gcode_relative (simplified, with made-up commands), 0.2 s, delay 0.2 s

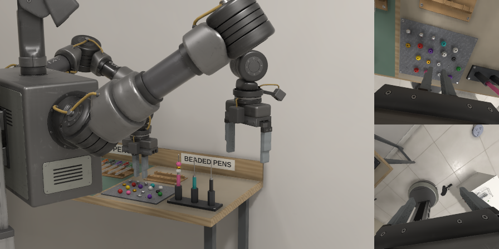R 428 -346 278, 0 0 -100, 0 -100 0, 110. L 486 236 72, 0 0 -100, 43 -90 0, 20. Camera -478 -1349 640, 58 79 -21, 81 -59 -1

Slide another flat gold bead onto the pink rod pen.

T2 G91 G1 X-2.0 Y3.4 Z-3.0
